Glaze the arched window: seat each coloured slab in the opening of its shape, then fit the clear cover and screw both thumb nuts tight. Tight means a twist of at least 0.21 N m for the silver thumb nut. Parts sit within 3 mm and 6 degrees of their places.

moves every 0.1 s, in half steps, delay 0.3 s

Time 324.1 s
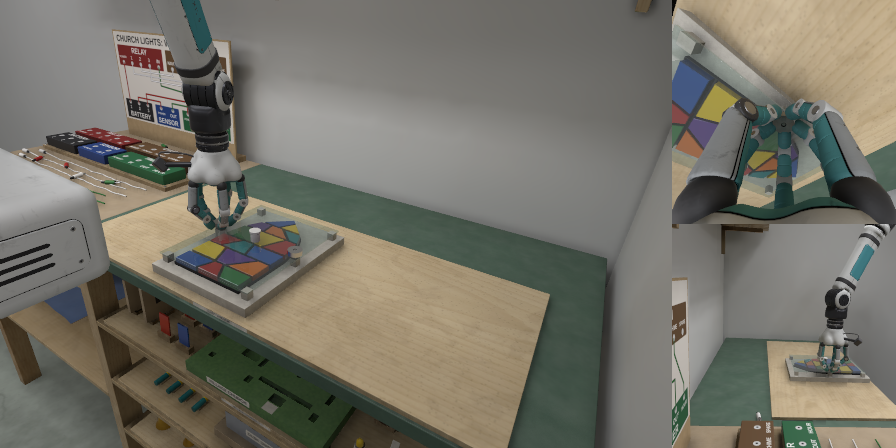C526 R446593441500600500576500565021t500481646i517494646m511515646r489516646l482495646e433446385

R502496496500554500500
R502496496500548500500
R502494496500548500500
R500494496502548500500i481513486m485485487r508478486l522503486
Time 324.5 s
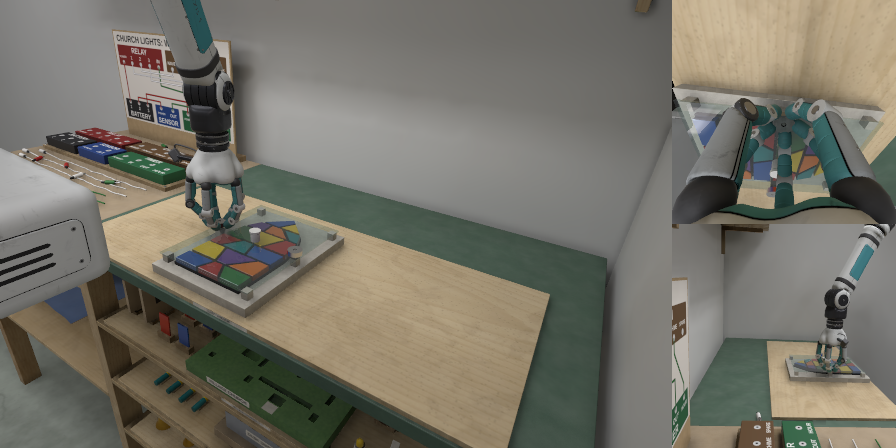C526 R446593441500600499599500513021t500482646i517493646m511514646r490516646l482495646e433446385

R500496498502548500500
R500496498500548500500i481515486m484486487l523501486
R502494498500546500500m483486487r507477486l523500486
R502494498500530500500i482516486l523498487
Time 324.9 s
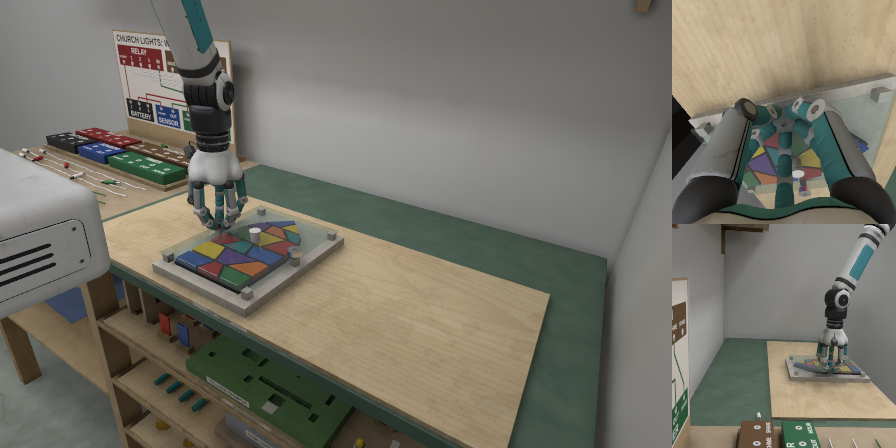C526 R446593441500600500598500479021t500482646i516492646m512513646r490516646l482496646e433446385

hold
Ri482518486m481487487r511481487l524497487
hold
Rt500512493i484513488m486488490r510486490l520499489
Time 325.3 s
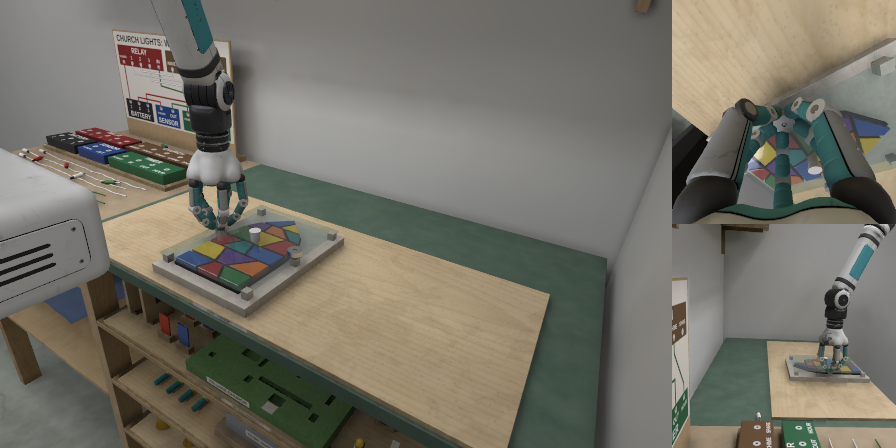C526 R446593441500600500589500455020t500482646i516491646m513513646r487513646l482497646e434446385

Rt500505498i494505497m494496497r504494497l508499497
Rt500499500i501500500m501500500r499500500l499500500
Rm500501500r499500500
Rt500500499r499500499
Rt500500499i501501499m500501499r500500499l500499499
R500498496t500498499i502500499m501502499r499502499l499499499
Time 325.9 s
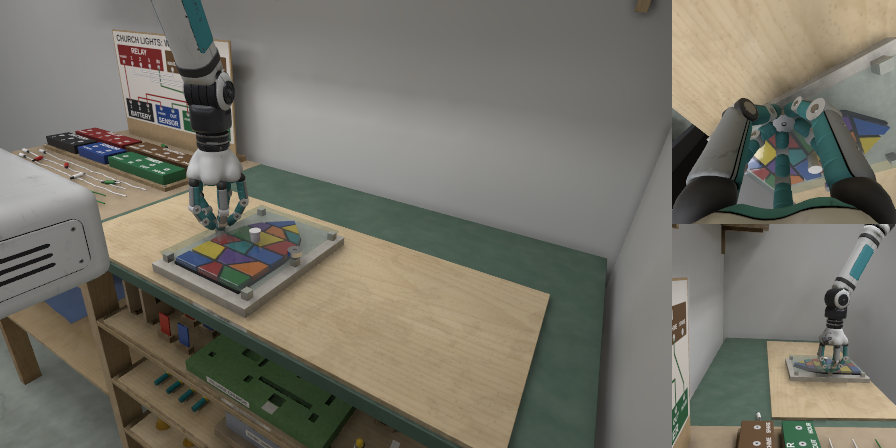C526 R446593441500600500589500454023t500481647i517490647m514513646r487514646l481497647e434446385

Rt500496500i504500500m502503500r498504500l497498499
Ri504499500r498503500
Ri503500500m501503500r499502500
Ri502501500m500503500r501501501l499498501
Ri501502500r501502501
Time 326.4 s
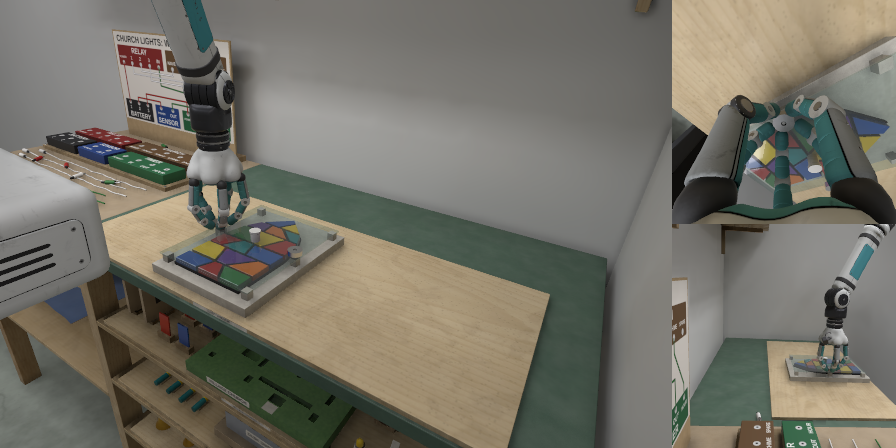C526 R446593441500600500589500454028t500478646i520490646m515516646r485516645l479496646e434446385

Rm499502501r501502501l500498501
Ri501501500
Rl500499500
Rt500498500i502500500m500501500r500502500l499499500
R500496498t500495500i505499500m503504500r497504500l495498500
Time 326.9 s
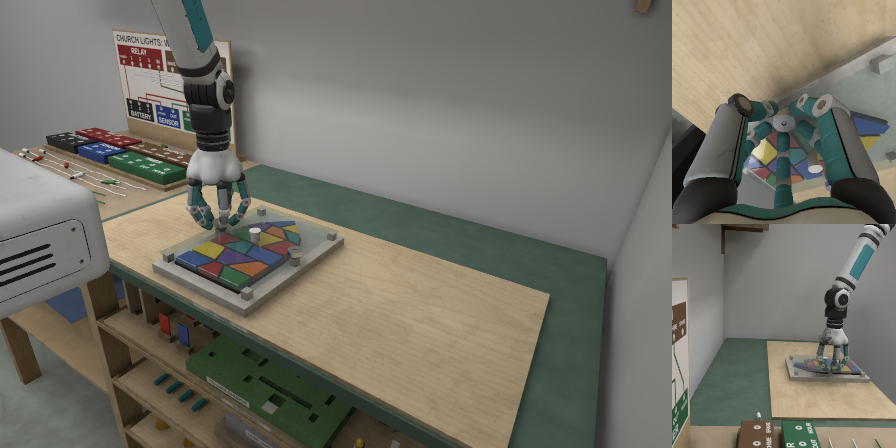C526 R446593441500600500589500454033t500476646i523492646m515520647r485519646l477493647e433446385

R500492498t500492500i508498500m505507500r495507500l492497500
R500480498t500490500i510497500m506509500r494509500l490497500
R502468498t500489500i511497500m507509500r493509500l489496500
R502452498t500489500i511496500m507509500r493510500l489496500
R500436496t500492500m505507500l492497500
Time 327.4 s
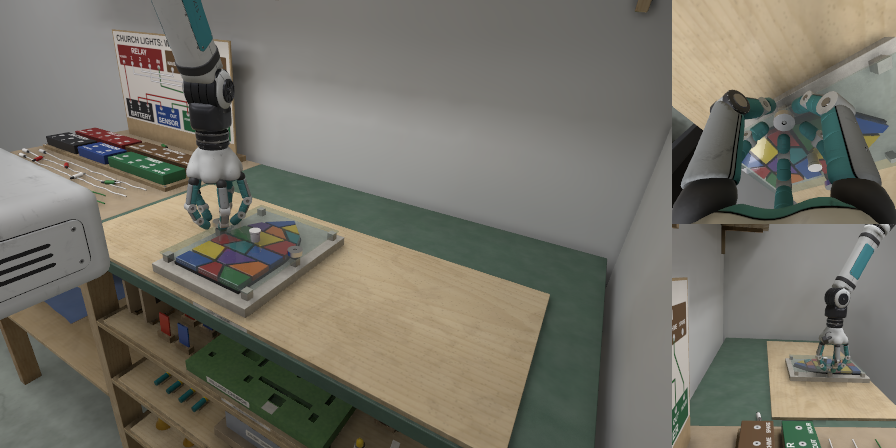C526 R446592441500600500589500454045t500469646i529491646m518525647r482524646l471491647e433445385

R500420496
R500412496
R502416498i501500500l499500500
R500426498
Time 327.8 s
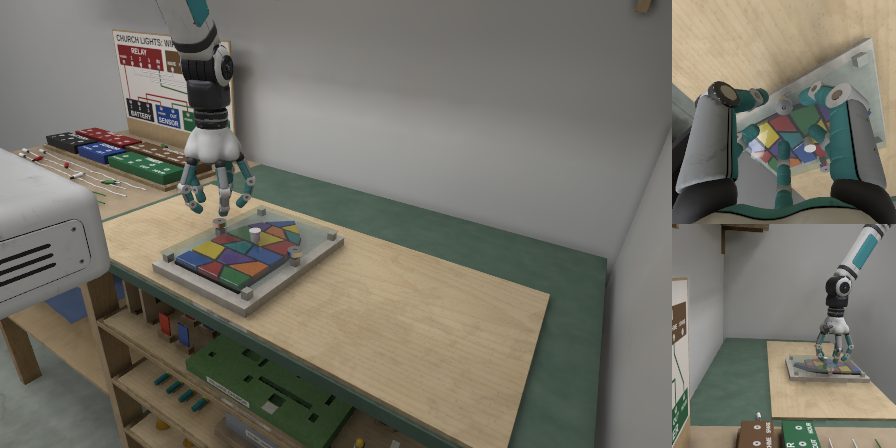C526 R446583441500600500589500454068t500458647i540487646m525534647r475534646l461487647e432440379

R500446498
R500466498
R502484498
hold
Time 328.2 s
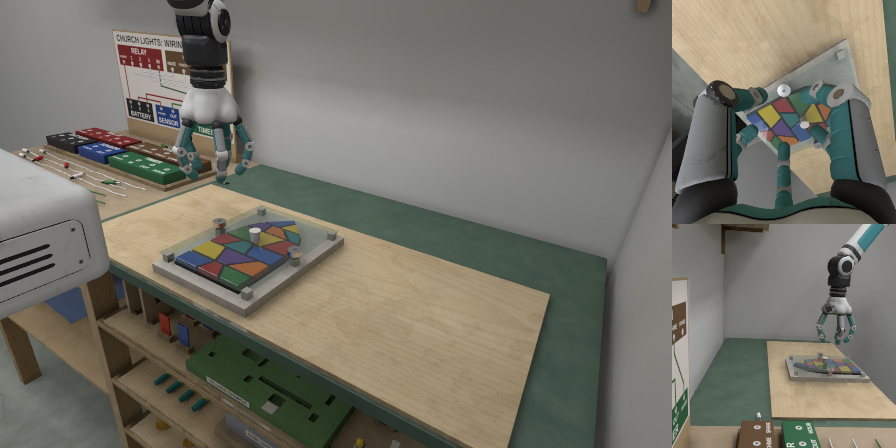C526 R446564441500600500589500454072t500456647i541486646m526535647r474536646l459486647e430431369

hold
hold
hold
hold
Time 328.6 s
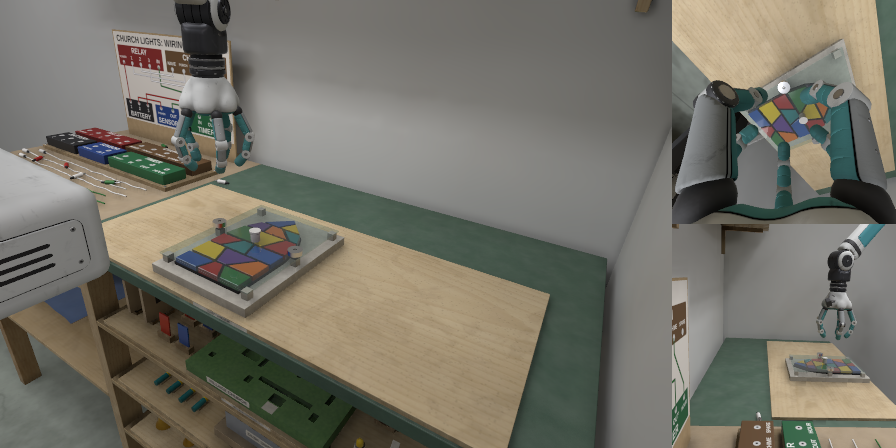C526 R446561441500600500589500454072t500456647i541486646m526535647r474536646l459486647e429430367

hold
hold
hold
hold
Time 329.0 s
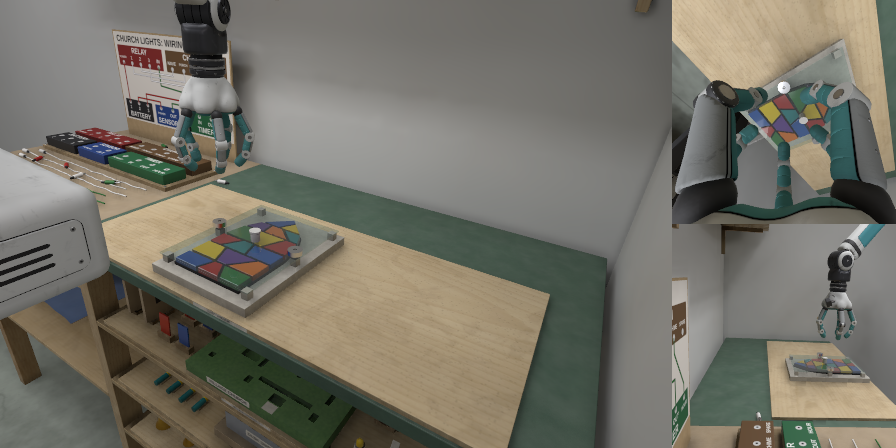C526 R446561441500600500589500454072t500456647i541486646m526535647r474536646l459486647e429430367

hold
hold
hold
hold
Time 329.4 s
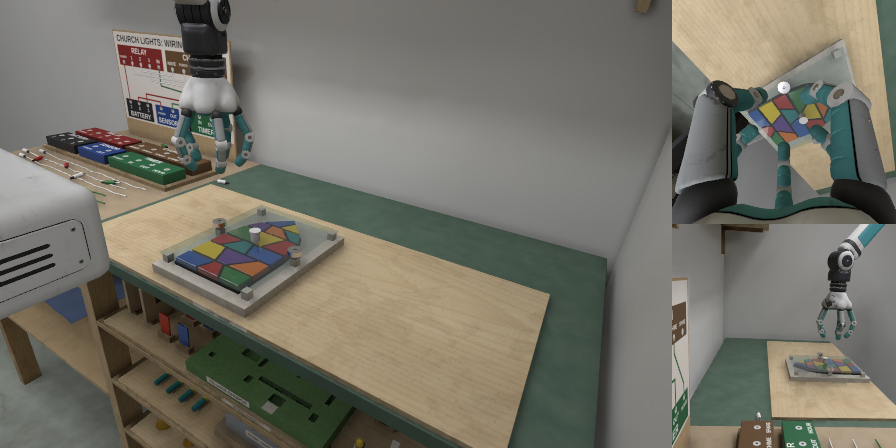C526 R446561441500600500589500454072t500456647i541486646m526535647r474536646l459486647e429430367

done
